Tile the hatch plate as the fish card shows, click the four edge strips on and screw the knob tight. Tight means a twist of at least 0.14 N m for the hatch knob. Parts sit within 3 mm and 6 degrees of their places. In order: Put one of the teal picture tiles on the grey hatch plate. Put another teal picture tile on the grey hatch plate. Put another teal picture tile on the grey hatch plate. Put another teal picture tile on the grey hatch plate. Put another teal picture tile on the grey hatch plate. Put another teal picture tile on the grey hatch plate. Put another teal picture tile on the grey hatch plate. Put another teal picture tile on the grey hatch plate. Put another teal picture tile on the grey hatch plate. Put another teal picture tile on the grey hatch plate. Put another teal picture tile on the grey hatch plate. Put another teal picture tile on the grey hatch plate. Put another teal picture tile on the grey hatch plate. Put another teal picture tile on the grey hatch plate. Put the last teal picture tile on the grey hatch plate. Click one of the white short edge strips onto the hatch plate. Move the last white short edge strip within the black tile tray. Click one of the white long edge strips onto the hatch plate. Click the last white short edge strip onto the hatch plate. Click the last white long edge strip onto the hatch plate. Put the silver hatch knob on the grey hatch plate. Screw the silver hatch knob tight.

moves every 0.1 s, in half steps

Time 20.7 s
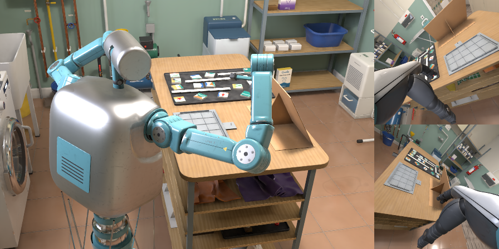C531 R559672571500600500531500595096t515488623i521606624m504606625e544675500 L445706696500600500411500455096t515512623i523394624m506394625e361696692

B539557424
B538557424
B538556425
B537553428
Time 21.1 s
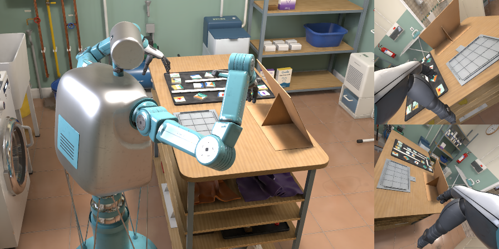C531 R549672570500600500552500585096t515488623i521606624m504606625e519675504 L467706717500600500403500477096t515512623i523394624m506394625e385696732

B534550433
B531547438
B528543444
B524537451
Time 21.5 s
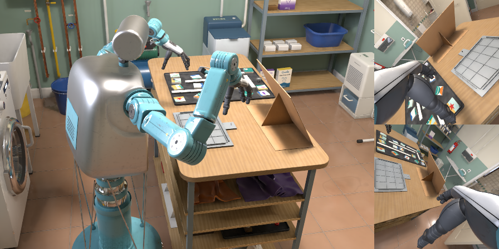C531 R542672571500600500568500574096t515488623i521606624m504606625e499675511 L489706731500600500400500496096t515512623i523394624m506394625e412696761

B520531459
B516525467
B511518476
B506510486
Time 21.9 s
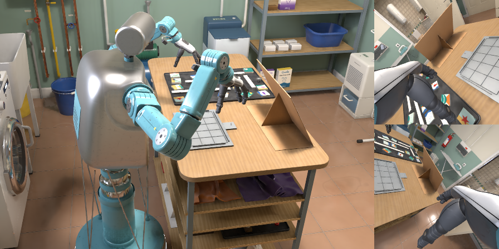C531 R538672571500600500575500566096t515488623i521606624m504606625e489675517 L502706736500600500400500507096t515512623i523394624m506394625e428696775

hold
hold
hold
hold
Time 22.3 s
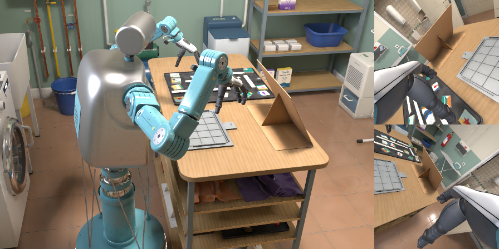C531 R537672571500600500575500566096t515488623i521606624m504606625e488675517 L503706736500600500400500507096t515512623i523394624m506394625e429696775

hold
hold
L502508516500490500500t500499500i500503501m500501500
L506518535500480500500t500494501i500510501m500507500
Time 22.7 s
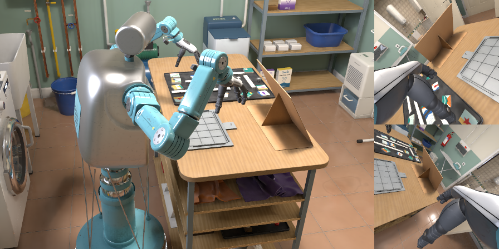C531 R537672571500600500575500566096t515488623i521606624m504606625e488675517 L503706737500600500400500505096t515512623i523395625m506394625e429696775

L508528557500466500500t500489501i500514501m500512500
L508538577500454500500t500485501i501512500m500512500
L504546595500442500500t500487500i501509500m500512500
L499552606500436500500t500495500i500504500m500505500
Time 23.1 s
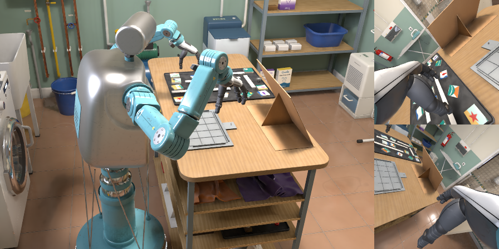C531 R537672571500600500575500566096t515488623i521606624m504606625e488675517 L505714753500600499403500474071t515496624i524411626m506408625e421695776

L493556610502432499500t500496500i500503500m500505500
L487558610502432499500t500496500m500501500
L479558606503432500500t500489500i500504500m500504500
L473560600501432502500t500498500i500501500m500502500
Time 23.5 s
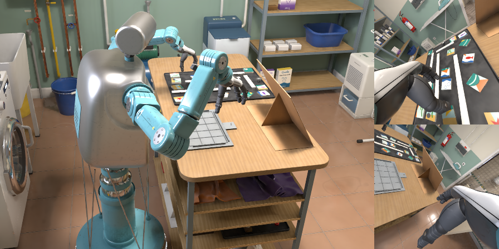C531 R537672571500600500575500566096t515488623i521606624m504606625e488675517 L502726775500600499427500432061t515490624i524415626m506413625e415694776

L467560595500430500500t500503500i500499500
L461560592502430499500
L457562585503432500500
L455564576501434502500
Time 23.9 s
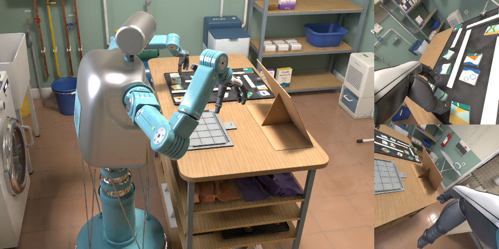C531 R537672571500600500575500566096t515488623i521606624m504606625e488675517 L495738794500600499468500405063t515492624i524414626m506414625e413695775

L458560561500440500500
L466552545502452499500
L476540528503468500500
L485530516501480502500
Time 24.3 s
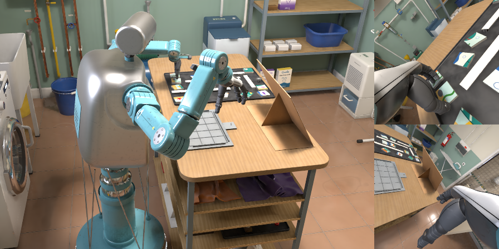C531 R537672571500600500575500566096t515488623i521606624m504606625e488675517 L488749805501600500502500400064t515493624i524414626m506414625e414699775

hold
L498506501
hold
hold
L499520496t500495500i500505500m500506500
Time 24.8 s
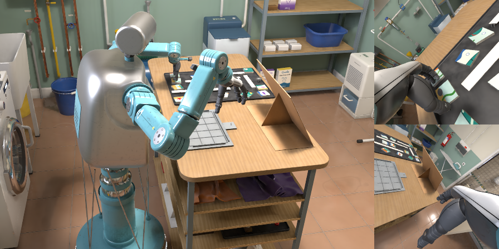C531 R537672571500600500575500566096t515488623i521606624m504606625e488675517 L487751805500600500506500400064t515493624i524414626m506414625e415701775

L500538493502500499500t500490500i500510500m500510500
L499540496t500496500i500501500m500501500
L500528497i500501500m500501500
L500518497i500501500e503500500
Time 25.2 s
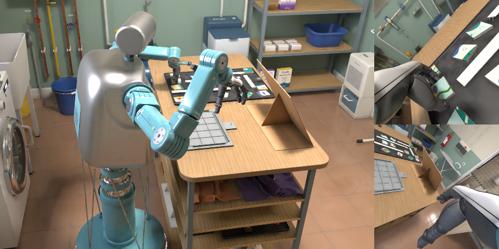C531 R537672571500600500575500566096t515488623i521606624m504606625e488675517 L487757805501600501506501400054t515487624i524418626m506418625e415703774

Lt500497500i500504500m500503500
Lt501492499i499505499m500505499
L500506497t501489499i499505499m500506499
L499500498
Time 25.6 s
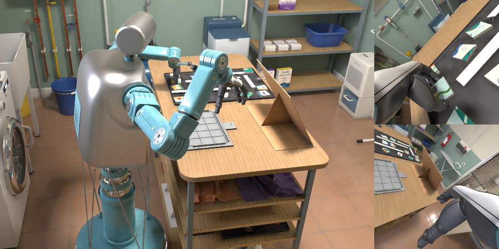C531 R537672571500600500575500566096t515488623i521606624m504606625e488675517 L487758804501600501507500400051t515486624i524421625m506421625e415702774

L500494500t501489499i500505500m500505499
L500484500
L503474498500502500500
L522470489500514500500
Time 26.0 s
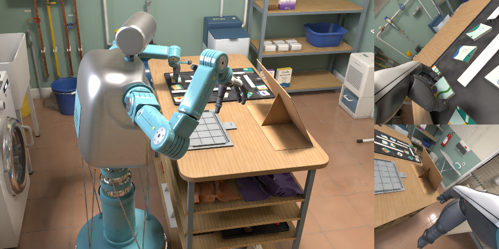C531 R537672571500600500575500566096t515488623i521606624m504606625e488675517 L487756804500600501506500400050t515486624i524421625m506421625e415701774

L545472476500530500500
L570476457498550501500
L586482441498564501500
L591486429497570500500
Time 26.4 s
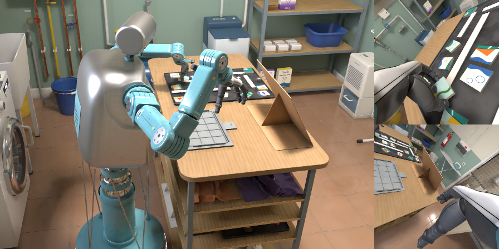C531 R537672571500600500575500566096t515488623i521606624m504606625e488675517 L500750796500600500474500403050t515486624i524421626m506421625e420704774

L588490421497572500500
L582490413496574501500
L576492408497574502500
L568494404498572501500e541512492
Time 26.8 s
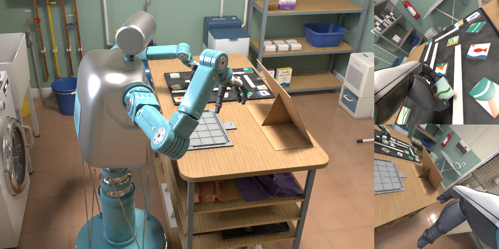C531 R537672571500600500575500566096t515488623i521606624m504606625e488675517 L517748778497600498429497430050t515486624i524421626m506421625e428708772

L561496402498572501500e543510490
L554496399498574501500e542510489
L546498398498574501500
L536498398498572501500
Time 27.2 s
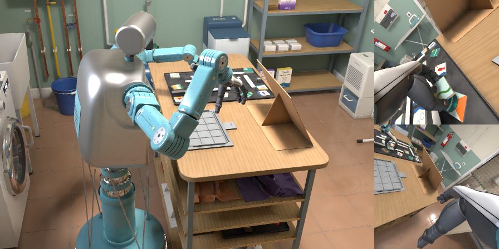C531 R537672571500600500575500566096t515488623i521606624m504606625e488675517 L529747757496600500403496476050t515486624i524421626m506421625e437710770

L526500398498572504500
L518500401500574503500
L513502405500574503500
L506502408500574503500
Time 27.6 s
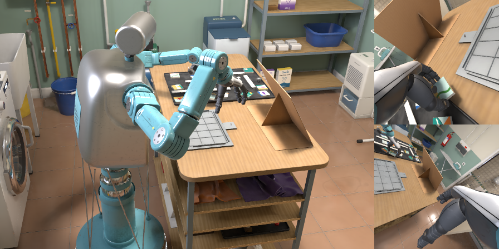C531 R537672571500600500575500566096t515488623i521606624m504606625e488675517 L533747736494600502404493528050t515486624i524421626m506421625e447713766

L499502413500572503500
L493504420501572502500
L489504426501574502500
L487506432502574503500
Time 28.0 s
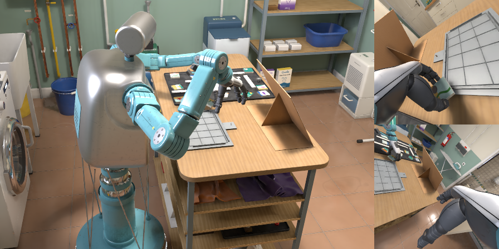C531 R537672571500600500575500566096t515488623i521606624m504606625e488675517 L532748719494600507432491573050t515486624i524421626m506421625e456714761

L486508441502572503500
L485510454501562502500
L488512467500550500500
L490514480500534500500
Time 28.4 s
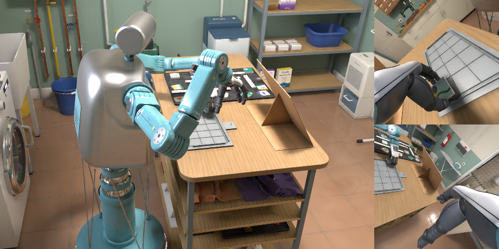C531 R537672571500600500575500566096t515488623i521606624m504606625e488675517 L529750709497599510471490595050t515486624i524421626m506421625e463715756

L493512488501522502500
L496508495
L500502497500504500500
L500500500
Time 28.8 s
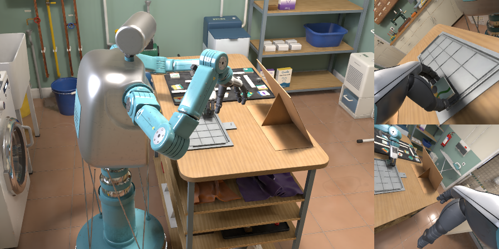C531 R537672571500600500575500566096t515488623i521606624m504606625e488675517 L528752708498599511481489598050t515486624i524421626m506421625e464715754

L500500500
hold
L500504500
L500512500502498499500
L500518500
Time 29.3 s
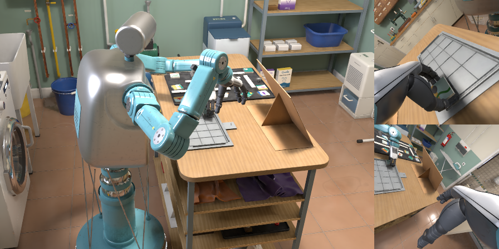C531 R537672571500600500575500566096t515488623i521606624m504606625e488675517 L528753708498599510481489598050t515486624i524421626m506421625e464716754

L498518501
L498512501
L500504500
hold
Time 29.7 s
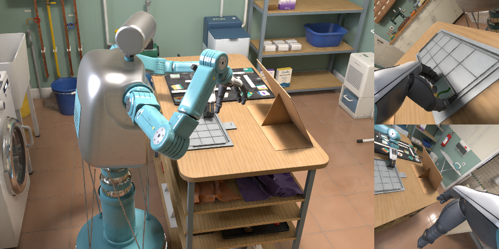C531 R537672571500600500575500566096t515488623i521606624m504606625e488675517 L528756708498599511480489597050t515486624i524421626m506421625e463717754

hold
hold
L502500499498502501500
hold
hold
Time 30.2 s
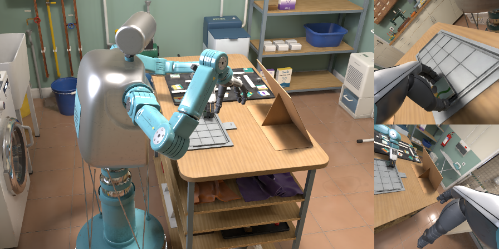C531 R537672571500600500575500566096t515488623i521606624m504606625e488675517 L528756708498599510481489598050t515486624i524421626m506421625e464717754

hold
Lt500495500i500503500m500503500
Lt500501500i500501500m500501500
L500502500i500499500m500499500
Lt500501500i500498500m500498500
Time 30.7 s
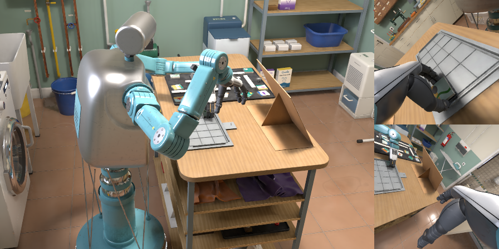C531 R537672571500600500575500566096t515488623i521606624m504606625e488675517 L528756708498599510481489598053t515488624i524420626m506420625e464717754

L498498501t500501500i500497500m500497500
L499494498t500502500i500496500m500497500
L500486500t500508500i500491500m500492500
L501478502500498500500t500509500i500491500m500491500
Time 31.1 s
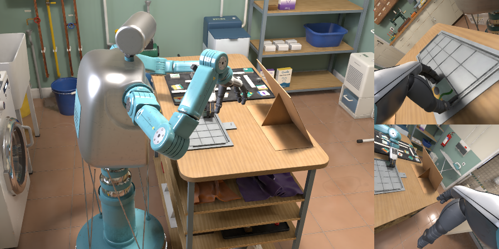C531 R537672571500600500575500566096t515488623i521606624m504606625e488675517 L528754708498599510481489598065t515493624i524413626m506413625e464716754

L511472514499488498500
L521472532499474498500
L534476555497458500500
L544482572496446498500
